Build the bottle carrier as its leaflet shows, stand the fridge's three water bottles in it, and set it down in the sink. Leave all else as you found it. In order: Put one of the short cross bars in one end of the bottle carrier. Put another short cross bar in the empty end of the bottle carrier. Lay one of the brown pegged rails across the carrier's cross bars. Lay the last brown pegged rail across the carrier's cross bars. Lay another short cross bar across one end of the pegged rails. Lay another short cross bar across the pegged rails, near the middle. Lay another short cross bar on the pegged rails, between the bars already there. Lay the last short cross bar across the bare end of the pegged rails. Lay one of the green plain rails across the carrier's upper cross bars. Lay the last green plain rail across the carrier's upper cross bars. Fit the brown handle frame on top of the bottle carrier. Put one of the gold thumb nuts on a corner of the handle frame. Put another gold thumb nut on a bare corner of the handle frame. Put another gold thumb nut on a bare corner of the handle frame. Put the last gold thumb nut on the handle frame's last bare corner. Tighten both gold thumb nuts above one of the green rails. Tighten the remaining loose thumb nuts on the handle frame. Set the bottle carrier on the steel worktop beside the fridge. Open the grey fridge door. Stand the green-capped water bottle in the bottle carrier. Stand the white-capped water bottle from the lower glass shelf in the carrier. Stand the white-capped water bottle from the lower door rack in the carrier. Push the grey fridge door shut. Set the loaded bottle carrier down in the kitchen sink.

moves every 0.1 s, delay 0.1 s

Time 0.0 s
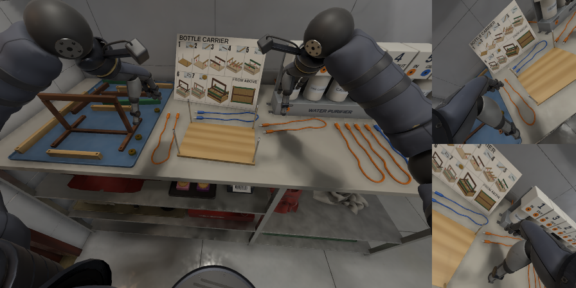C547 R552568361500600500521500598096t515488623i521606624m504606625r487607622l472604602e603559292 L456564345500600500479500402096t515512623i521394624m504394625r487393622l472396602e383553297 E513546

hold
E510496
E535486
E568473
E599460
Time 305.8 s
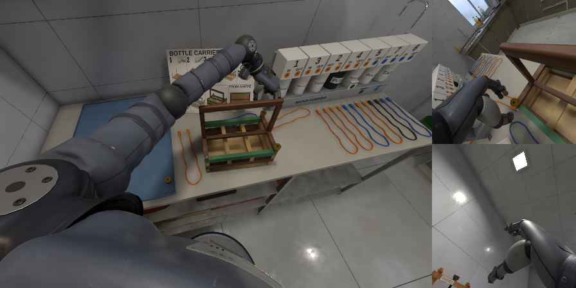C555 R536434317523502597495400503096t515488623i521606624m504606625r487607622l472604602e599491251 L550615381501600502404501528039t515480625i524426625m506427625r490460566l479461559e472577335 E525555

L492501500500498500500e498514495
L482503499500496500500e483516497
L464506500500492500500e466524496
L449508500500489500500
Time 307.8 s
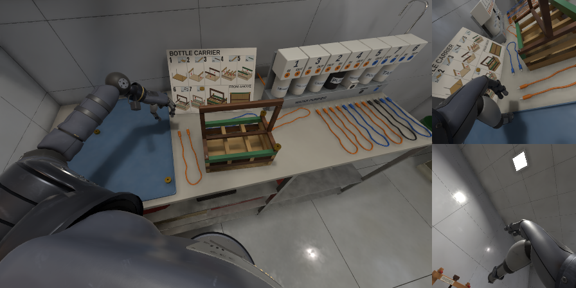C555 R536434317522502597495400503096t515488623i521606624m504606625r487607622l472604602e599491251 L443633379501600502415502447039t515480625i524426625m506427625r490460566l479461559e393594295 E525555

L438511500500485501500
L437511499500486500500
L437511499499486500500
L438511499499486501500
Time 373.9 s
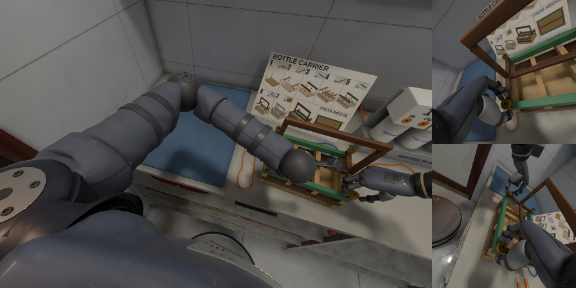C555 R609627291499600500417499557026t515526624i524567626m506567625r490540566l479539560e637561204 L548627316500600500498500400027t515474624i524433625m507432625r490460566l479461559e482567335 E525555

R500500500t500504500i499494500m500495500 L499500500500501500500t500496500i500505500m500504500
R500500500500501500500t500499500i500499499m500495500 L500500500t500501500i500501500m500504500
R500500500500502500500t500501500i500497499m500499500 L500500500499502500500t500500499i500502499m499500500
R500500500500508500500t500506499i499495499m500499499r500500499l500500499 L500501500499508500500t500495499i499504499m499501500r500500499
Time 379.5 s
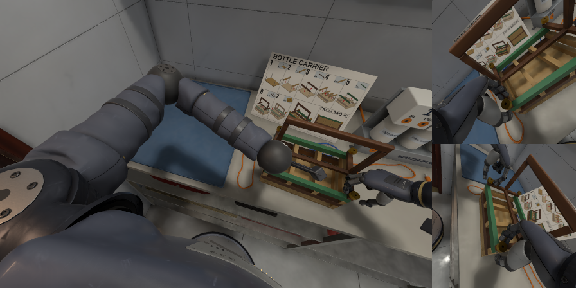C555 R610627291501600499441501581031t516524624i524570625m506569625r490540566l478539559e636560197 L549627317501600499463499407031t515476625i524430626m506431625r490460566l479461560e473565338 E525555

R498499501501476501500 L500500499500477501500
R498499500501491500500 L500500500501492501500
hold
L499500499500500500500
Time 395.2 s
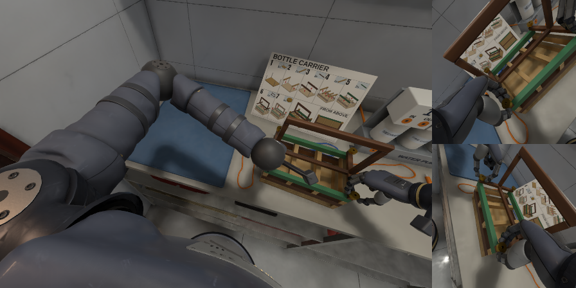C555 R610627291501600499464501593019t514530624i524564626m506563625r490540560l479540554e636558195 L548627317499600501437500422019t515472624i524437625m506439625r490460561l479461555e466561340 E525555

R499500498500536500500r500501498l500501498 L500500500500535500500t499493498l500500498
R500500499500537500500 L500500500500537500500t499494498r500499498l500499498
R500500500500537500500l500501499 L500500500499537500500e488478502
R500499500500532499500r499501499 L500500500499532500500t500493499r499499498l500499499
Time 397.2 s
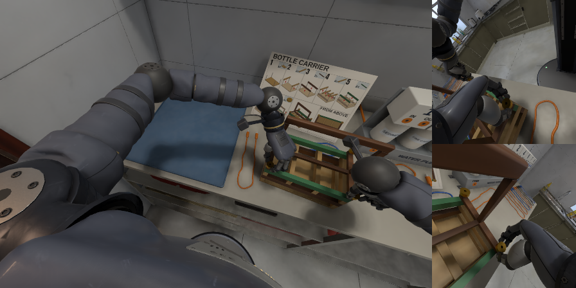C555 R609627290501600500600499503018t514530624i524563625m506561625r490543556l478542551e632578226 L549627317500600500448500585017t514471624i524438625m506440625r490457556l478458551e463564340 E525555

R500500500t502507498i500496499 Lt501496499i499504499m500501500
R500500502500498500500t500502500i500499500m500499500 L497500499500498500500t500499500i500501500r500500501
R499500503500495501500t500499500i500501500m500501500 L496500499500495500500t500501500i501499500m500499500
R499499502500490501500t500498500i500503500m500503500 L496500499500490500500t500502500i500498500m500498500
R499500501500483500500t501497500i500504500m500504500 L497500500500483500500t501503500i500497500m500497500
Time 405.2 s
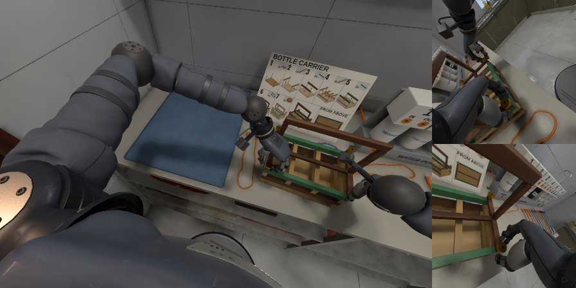C555 R609628292501600500583500555031t515524624i524570625m507570625r490541559l478541552e636571215 L548628317500600501411499545031t515476624i524430626m507431625r490459559l478460553e455553342 E525555

R500500500501475501500 L500500500500475500500
R500500500501475501500i500499500m500499500r500499505l500500502 L500499499499476500500r500500504l500500502
R500500500500474500500r500500502 L500500499499473500500
R500500500500468500500r500500502l500500502e499482477 L499500500500467500500r500500502l500500502
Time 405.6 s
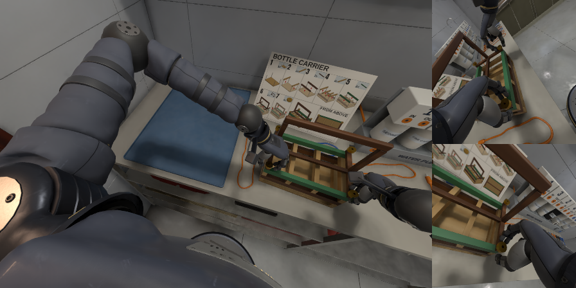C555 R609627292500600500557500582031t515524624i524570625m507570625r490540565l478540557e636565204 L547627317500600500401500510031t515476624i524430626m507430625r490460565l478461557e455544342 E525555

R500500500500461500500 L500500501500461500500r500500501l500500502
R501500499500460500500l500500502 L501499501501459499500
R501500499500463501500 L502499500501462499500
R501500500500465501500 L502500501500465499500l501500501e522516497
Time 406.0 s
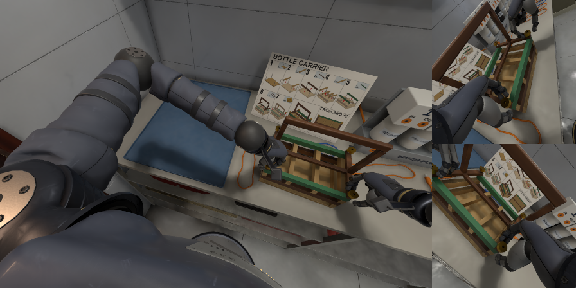C555 R609628291501600500506500600030t515524624i524569625m507569625r490540566l478539559e636559195 L547628317500600500410500457031t515476624i524430626m507430625r490460566l478461559e455556342 E525555

R500500501500466500500 L501501500500466500500
R500500501500466500500 L500500500500466500500
R500500501500465500500 L500500500500466500500
R500500500500465500500 L500500500500466501500e531513492
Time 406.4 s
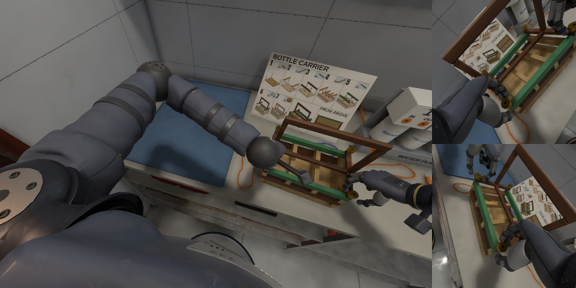C555 R609628291500600500458500591030t515524624i524569625m507569625r490540566l478539559e636558195 L548627317501600500442501419031t515476624i524430626m507430625r490460566l479461560e464563340 E525555

R499500500500462500500e503505522 L500501500500462501500
R499500500500454500500m500501500 L500501500500455500500e538513486
R500500501500455501500 L500500500500456500500e538501487
R500500501500472501500 L500500500500473501500
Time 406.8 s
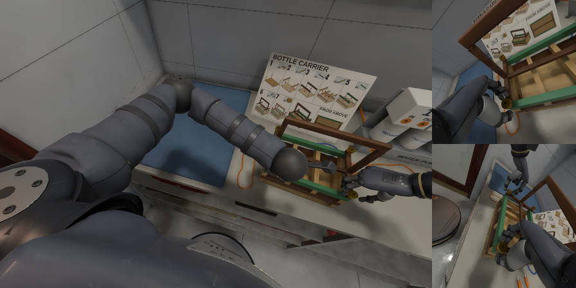C555 R609628292501600500414500551030t515524624i524569625m507570625r490540566l478539559e637560204 L548628317501600500497500400031t515476624i524430626m507430625r490460566l479461560e478569336 E525555

hold
hold
R498499499
hold
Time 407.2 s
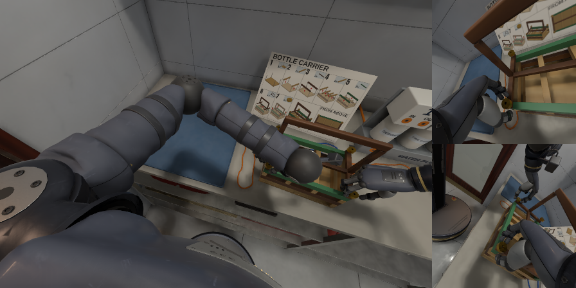C555 R609627292500600500407500537031t515524624i524569625m507570625r490540566l478539559e638562210 L548627317500600500513500401031t515476624i524430626m507430625r490460566l479461560e484568334 E525555

Rt500504500i500495500m500495500 Lt500495500i500507500m500505500e502495500
R499500500 L500500499
R498500500500501500500t500504500i500495500m500495500 Lt500495500i500507499m500505500e502491501
Rt500504500i500495500m500495500 L499499499500501499500t500496500i500505500m500505500e502490501
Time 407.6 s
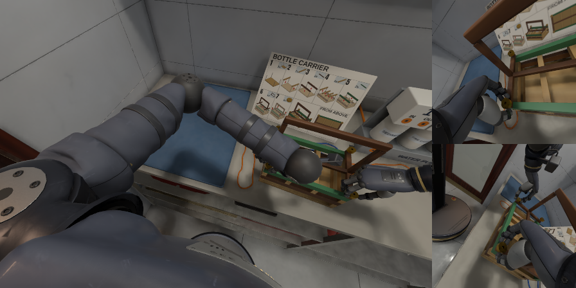C555 R609627292500600500407500537023t515528624i524565625m507566625r490540566l478539559e637562209 L547628317500600500513500401022t515472624i524436626m507434626r490460566l479461560e484567334 E525555

R500500500500501499500t500499500i500495500m500495500 Lt500496500i499502499m500506500e502490501
R500500500500501499500i500494500m500499500 L499500500500502500500t500498499i499503499m500502499
R500500500500504500500t500504499i500499499m500498499 L500500499500504500500t500494498i499505498m499503498r500500499l500500499
R501500499500512500500t500509498i499498499m500497498r500500498l501500499 L500500499500511500500t501490497i499508498m499505497r500500497l500500497
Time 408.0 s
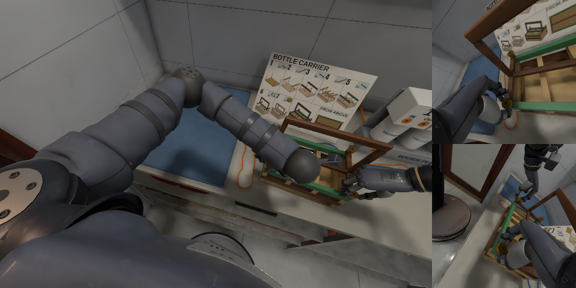C555 R609627292501600500408501539021t515527624i524561626m507563626r490540566l478539559e637562209 L548627317500600500510500401020t515471624i524436626m507436626r490460566l479461560e485563334 E525555

R501500499500521500500t501512497i499497498m499495498r500500497l501500497 L500500499500521500500
R500500499501531500500t501509498r500500497 L500499500500532500500t500494499i499506499m500503499r500500497l501500497
R500500499501539500500r500500497l501500497 L500499500500539500500r500500497
R500500499500540500500i499495499m500494498r500500497 L500499500500540500500r500500497l501499498
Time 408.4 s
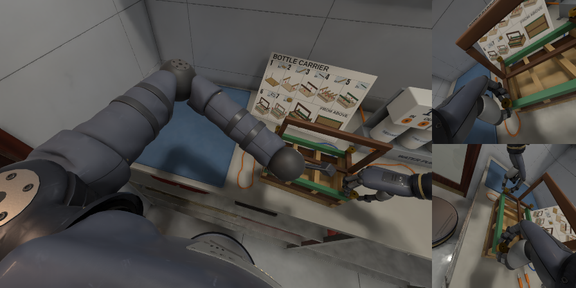C555 R609628292501600500427500569018t515530624i524562625m506564626r490540563l479540557e637560203 L548627317500600500475500403019t515470624i524437626m506436625r490460562l479461556e479560337 E525555

R500500499500537500500t502509498r500500497l500500498 L500500500500536500500t500492498i499505498r500500497l500500498
R501500499500535500500t503510498m500491497r500500497l500500498 L500500500500534500500t500491498i499506498m500504499r500500497l500500498
R502500498500534500500t504511498l500500498e498498494 L500500500500533500500t499490497m500505498l500500498e473487505
R502501498500534500500t503511497m498490496r500501497l500501498 L500500501500533500500i498507498r500499498l500499498
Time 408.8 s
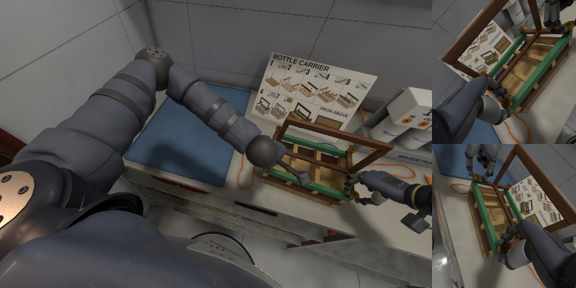C555 R608627291500600500472500596018t513530624i523559625m508567627r490540560l479540554e636558195 L548627316500600500429500430018t516470624i525437626m506436626r490460559l479460553e467555341 E525555

R503501499500536499500i500497499l500501498 L500500502500534500500
R504501499499537499500t502510497i500497499m498488496 L500500502500534500500l500499499e483481501
R506501499499534499500r499501499l500501499 L500500502500532501500i499509497r499499499l500499499
R506501498500530499500 L499501502500528501500t499494498
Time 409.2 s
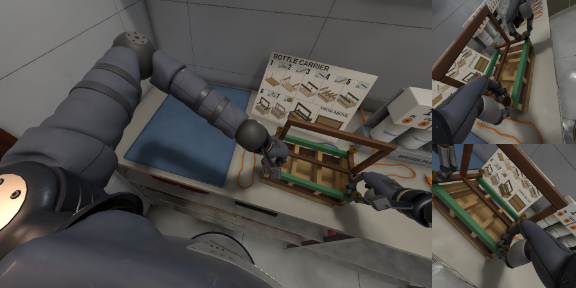C555 R607627291499600500521500598009t516537622i523556624m508567627r491541557l479541552e636558195 L548627316500600500404501473016t515467623i524434627m506438625r490459557l478459552e458549342 E525555

R506501497499522498500r499501499 L499501502500519500500m500502499r500499499
R505500497499511498500t500502500i500499500m498491496r500502499 Lt500498500r500499499
Rm498492497 Lr500498499
Rt500502500i500498500 Lt501500500
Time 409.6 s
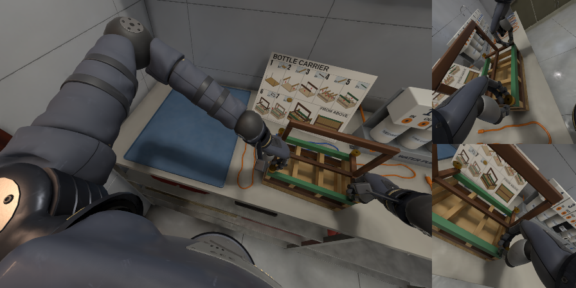C555 R607627291499600501544499590002t516541621i523555624m508561626r490543556l478541551e636561199 L549627316501600500400501496012t514463622i526431627m506441623r490458556l478458551e457542341 E525555

R500500499500500500500m498493497 L500500499500500500500t502497499i497513497
Rt500502500i500498500m499493497
R500499499t500502500m499495498 L499500500
Ri499498500m500496499 Lt502495499i498510498
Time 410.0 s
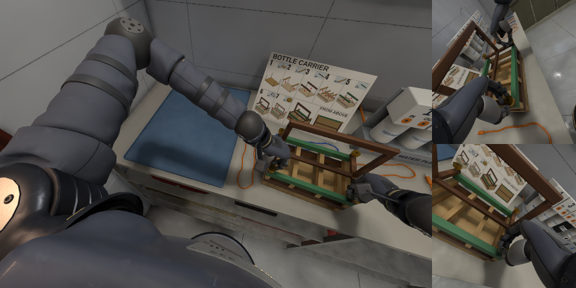C555 R607628291499600502543499590000t516542622i523553624m506556624r490543556l478541551e636561199 L549627316502600500400502496013t514465623i525433626m506441623r490457556l478458551e457542341 E525555

Rt500503499i499497499
R500500499m500495499 L498500501t502496499i499508498
R502500500499499499500t499499500i500501500m500499499r500499502l500500501 L495500502500498501500t501499499i500503499
R504500500498497499500t499490502i501510501m500507500r500496504l501497503 L492501503499496502500t500501500i500500499m500499500
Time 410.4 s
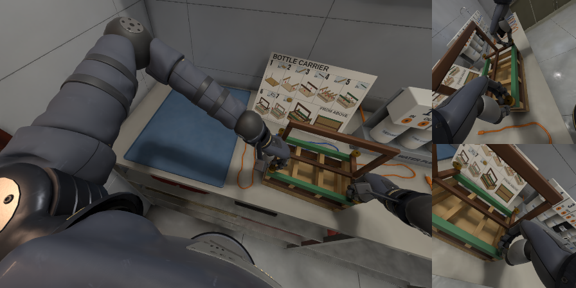C555 R607627291499600501543499590000t516542622i523553624m507556625r490543556l478541551e636561199 L549627316502600500400502496012t514464623i525432627m506441623r490457556l478458551e457542341 E525555

R504499500499492499500t499483503i501512501m500513501r500498508l501498505 L493501502499490502500t500503500i499500499m500498500
R503499500500487499500t497483502i501514501m500512501r500499505l500499504 L496501502500485502500t499505501i499501499m500496500
R502500499500484499500t496485501r500500503l500500503 L498501501500484501500t500506500i498502499m500495500
R501500499500484500500t496490500m500503500r500500502 L499501502500485500500t500507501m500494501r500501502l501502502
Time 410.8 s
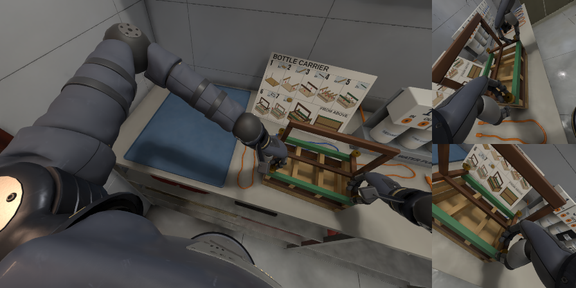C555 R608627292500600500530500595026t517527624i524567625m507568625r490540563l478539556e636560198 L547627317500600500402500483021t514467623i526425627m506438623r490457556l478458551e456545342 E525555

R501500500500490500500r500500502l500500502 L500501501500491500500t501506501i498505498m500495501r500502506l501502506
R500500500500496500500r500500502 L500500500500496500500t501505501i498506498m500496501r500501504
Rt499501500l501500502 Li498506499m500498501r500503504
Rt499502500r500500501 Lt500502501i499505500r500502504l500500502
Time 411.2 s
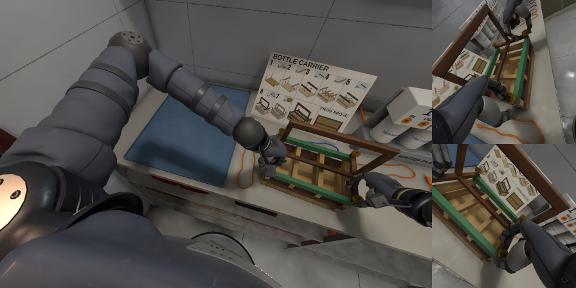C555 R609627291500600500519500598036t514519624i524570625m507570625r490540565l478539558e636559196 L547627317500600500404500471029t515474624i523428625m506431625r490458561l479461556e455548342 E525555

Rt499503500 Li500505500l500500502
Rt500504500 Li500505499
Rt500504500 Li500506499r500500502l500500502
Rt500505500 Lr500499502
R499500500t500505499
Rt500505499 Lm500499500
R500500500t500505499
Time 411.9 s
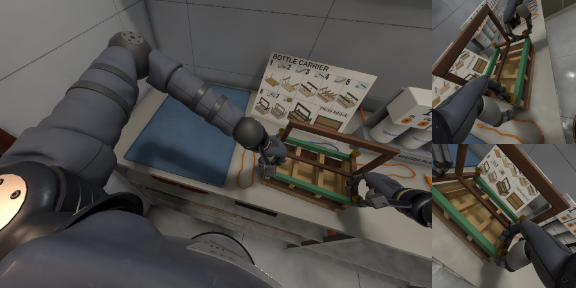C555 R608627291500600500519500598033t514522625i524570625m507570625r490540566l479539559e636559196 L547627317500600500404500471030t515476625i523430626m506431625r490460566l478461560e455548342 E525555

Rt500505499 Li500506499
R501500499t500506499 L500500498
R503499496 L502501495i500506498
R505499494t500506499 L505501492
R505499493 L506500491
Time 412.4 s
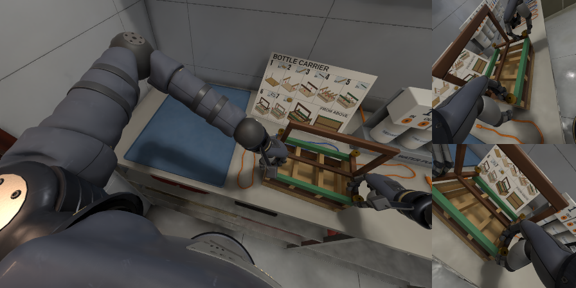C555 R609627290500600500519500598030t515525624i524570625m507570625r490540566l479539559e636558195 L548627316500600500404500471029t515476625i524433625m506430625r490460566l478461560e456549342 E525555

R505500493500500501500 L505500493i500502500
Rt499501500 L503500497i500500501
Rt499499501 L501500499i500499501
Rt500497501 Li500497501
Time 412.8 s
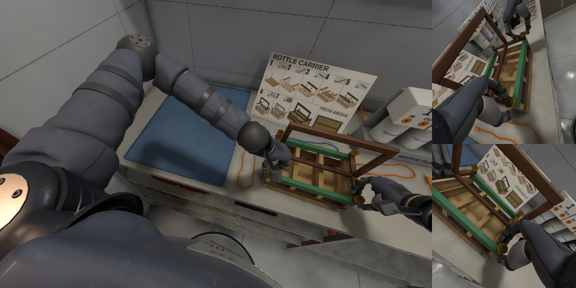C555 R611627288500600500519500598027t515528624i524570625m507570625r490540566l479539559e635557192 L549628314500600500404500471028t515476625i523435625m506430625r490460566l478461560e459550342 E525555

Li500497500
Rt500498500 Li500497500
hold
Rt500499500
hold
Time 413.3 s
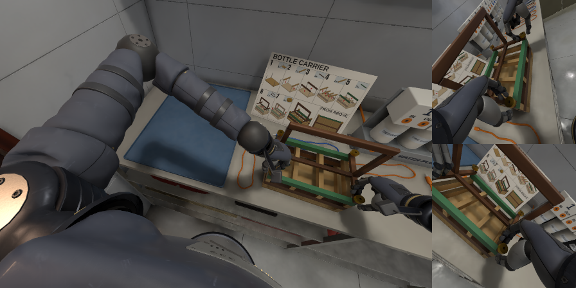C555 R611627288500600500519500598030t515525624i524570625m507570625r490540566l479539559e635557192 L550628314500600500404500471030t515476625i523431625m506430625r490460566l478461560e459550342 E525555

hold
R502499500 L500499498
R504499500 L500499495e505497499
L500499493
L500499494
L500499497
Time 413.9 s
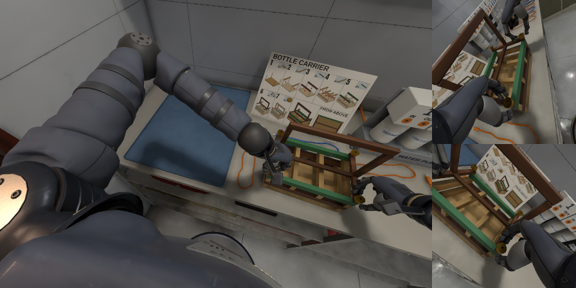C555 R612627288500600500519500598030t515524624i524570625m507570625r490540566l479539559e635557191 L550627312500600500404500471030t515476625i523431625m506430625r490460566l478461560e460549342 E525555

hold
hold
R500500500
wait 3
R499500500500500499500t500505500i500495500m500495500 L500500499501501500500t500494500i500504500m500505500
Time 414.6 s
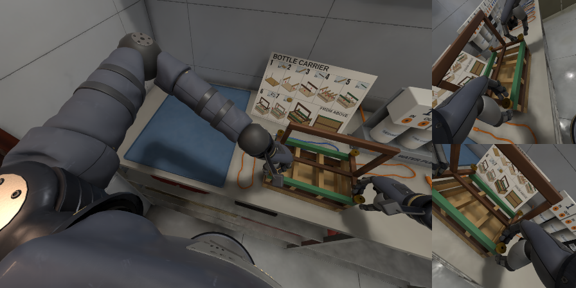C555 R612627288500600500519500598030t515524624i524570625m507570625r490540566l479539559e635557191 L550627311500600500404500471030t515476625i523431625m506430625r490460566l478461560e460549342 E525555

hold
R500500499500501500500t500505500i500494500m500495500 L500500499500501500500t500494500i500504500m500505500
Rt501500500i500494500m500495500 Lt500495500i500504500m500505500
R500500500500502500500t500499500i500494500m500495500 L500500500500501500500t500500499i500504500m500505500
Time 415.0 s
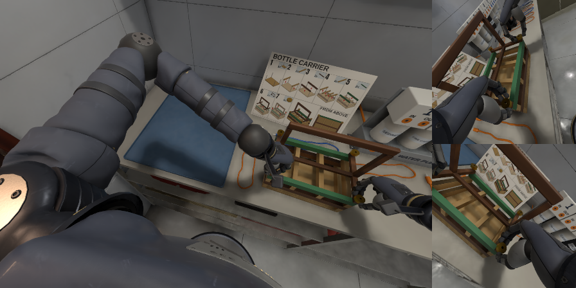C555 R612627288500600500519500598021t515528625i524564626m507565625r490540566l479539559e635557191 L550627311500600500404500473021t515471625i524434625m506435625r490460566l478461560e461549342 E525555

R500500500500503500500t500502499i499498499m500499499 L500500500500503500500t501496499i500501500m500501500
R499500499500510500500t500509498i499498499m500499499r500500499l500500499 L500500500500510500500t501491497i500502499m500502498r500500498l500500498
R499500499500517500500t501513497i499496498m499497498r500500497l500500497 L499500500500517500500t501486497i499504499m500503498r500500497l501500497
R500499500500521500500t502513497i499494498m499495498 L499500500500521500500t501487496i499505498m500504498r500500497
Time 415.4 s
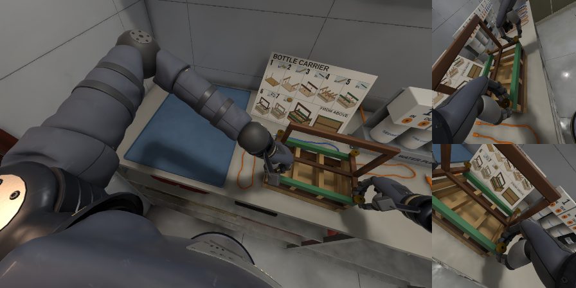C555 R612627288500600500530500596019t514529624i524563626m507564625r490540565l479539559e635557192 L550627311500600500402500483019t515470624i524435625m506436625r490460565l478461559e460547342 E525555

R500499501500522500500t503507498i499495498m500496498r500500497l501500497 L500500500500521500500t500488497m500505498r500500497l501499497
R500499501500522499500r500500497 L500500499500521500500t500489497i499506498r500500497e512469495
R500499500500522499500t503508498m500497499r500500497l501501498 L500500499500521500500r500500497l500500498
R500499500500521500500t503511498m500496499r500500497l500500498 L500500499500520501500r500500497l500500498e522467490
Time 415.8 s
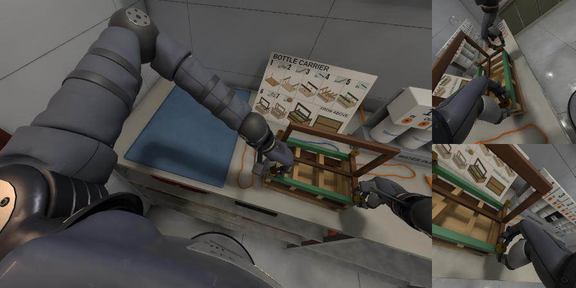C555 R612627288501600500558500581019t514529624i524562625m506563625r490540561l479539555e636561197 L550627311500600501401500513018t516468624i524435625m506436625r490460561l479460555e462538340 E525555

R500499500500519500500t503512497i499495499r500500497l500500498 L500499500500518500500e511486495
R499499500500517500500t503509498i499496499m500497499l500500498 L501499500500516500500t499489497r500499497l500499498
R499499501500516500500t503508498r500501498l500501498 L500500499500515500500
R499500501500515500500e501505517 L500499499500516500500t498490497i499504499m500504499l500499498e482540510
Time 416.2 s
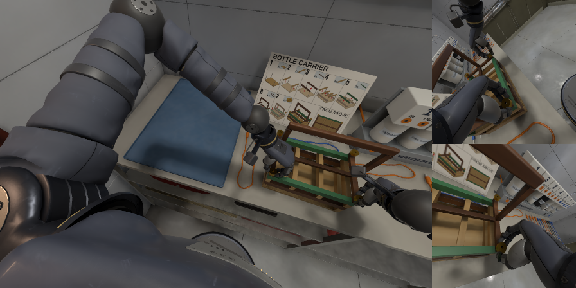C555 R612627288500600500578500563019t514530624i524563625m507563625r491540558l479540553e637565205 L550627311500600501407499538018t516469625i524436625m506437625r490459558l479459553e466532339 E525555

R500500500500515500500i499495499m499496498l500501499 L500499499500516500500t499489497r499499499
R500499500500516500500t504510498i499494499m499495498r499501499l500501499 L500500500499515500500i499505499r499499499e489536504
R500500500500524500500t504511497i499494498 L500500500500522500500e493539502
R500500500499537500500t504510498r499501499 L499500500500535500500t498488497r500499499
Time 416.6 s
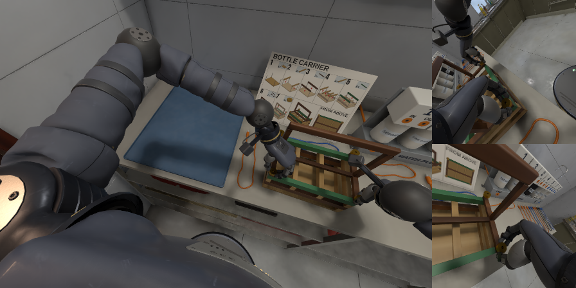C555 R612627288500600500591500542019t514530624i524563626m506563625r490541557l478541551e637567211 L550627311500600500418500558018t516469625i523435625m506437625r490458557l478458551e461546342 E525555

R499500501499537500500t504511497r500502499e493516536 L499500500500536500500
R499500501499521499500 L500500499499522500500
hold
R499499498500501500500
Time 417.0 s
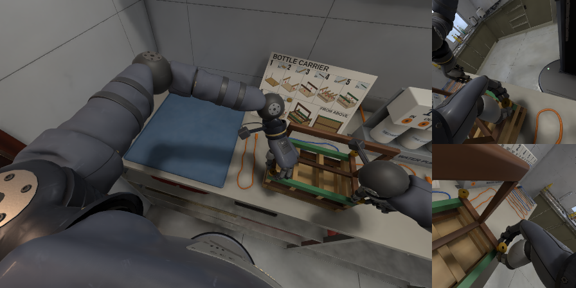C555 R612627288501600500600499503018t514530624i524562625m506563625r490543556l478541551e634573223 L550627311500600500447500585018t515468625i523435625m506436625r490457556l478458551e464558341 E525555

hold
R500500500t502509498i499495499
R500500500500499500500t500505499i499497499m500497499 Lt499494498i500503499m500503499
R500499499500498500500t500501500i500499500m500499500 L500499499500498500500t500499500i500501500m500501500
